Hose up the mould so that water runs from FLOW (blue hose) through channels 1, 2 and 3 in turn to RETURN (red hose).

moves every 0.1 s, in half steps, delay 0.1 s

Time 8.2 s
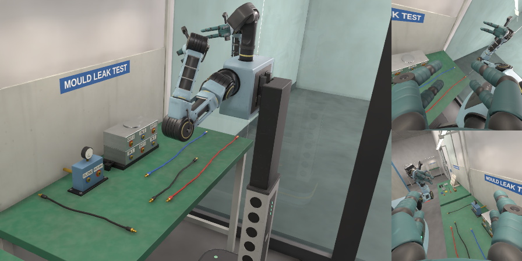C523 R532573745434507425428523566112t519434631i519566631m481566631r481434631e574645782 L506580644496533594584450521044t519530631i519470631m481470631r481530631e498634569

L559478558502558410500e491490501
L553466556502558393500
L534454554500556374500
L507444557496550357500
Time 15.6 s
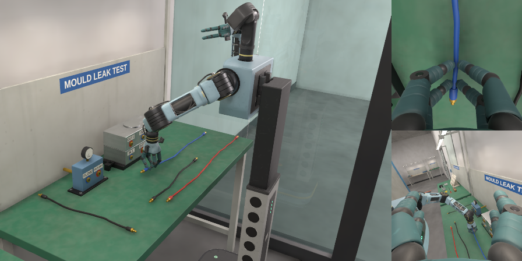C523 R532573746434507425428523566112t519434631i519566631m481566631r481434631e575645782 L464729673500600500583500443002t519508632i519490632m481486631r481506632e477640606

L459490426500550500500
L458490424500552500500
L458492424500552500500e502470459
L458492424500550500500e504470460
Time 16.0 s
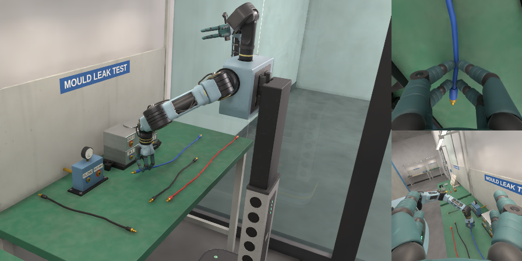C523 R532573745434507425428523566112t519434631i519566631m481566631r481434631e575645782 L457727662500600500564500423002t519508632i519490632m481486631r481506632e477636597

L458494424500550500500
L457494423498550501500
L457494423498552501500
L455494424500552500500
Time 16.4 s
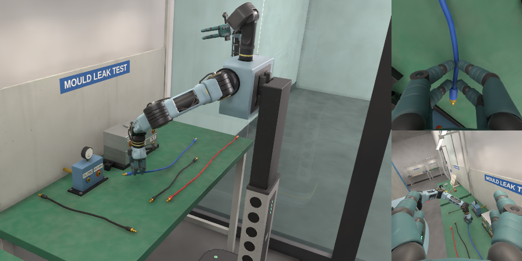C523 R532573745434507425428523566112t519434631i519566631m481566631r481434631e575645782 L450726651500600500542500409002t519508632i519490632m481486631r481506632e478631590

L455494424500552500500
L454494422500550500500
L454492422498550501500
L453492425498552501500
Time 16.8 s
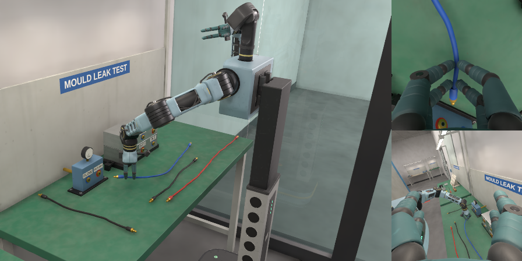C523 R532573745434507425428523566112t519434631i519566631m481566631r481434631e575645782 L442726637500600500511500401002t519508632i519490632m481485631r481505632e480629585

L452492424498552501500
L452492424500552500500
L452492424500550500500
L451494432500548500500
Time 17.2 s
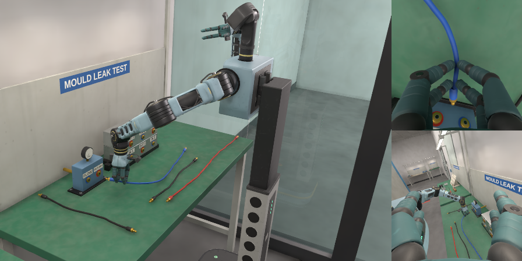C523 R532573745434507425428523566112t519434631i519566631m481566631r481434631e575645782 L434725624500600500482500402002t519508632i519490632m481485631r481505632e482627582

L451496442501542502500
L454502464500532503500e485504521
L461506486r500456456
L473506500498510501500
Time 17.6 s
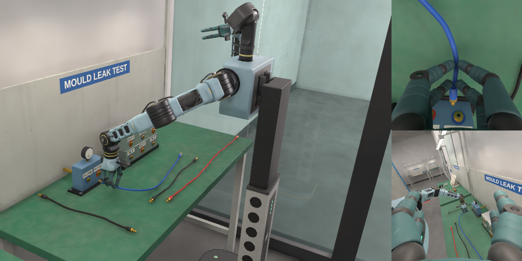C523 R532573745434507425428523566112t519434631i519566631m481566631r481434631e575645782 L426724614500600501459501409002t519508632i519490632m481485631r481505632e481627582

hold
hold
hold
hold
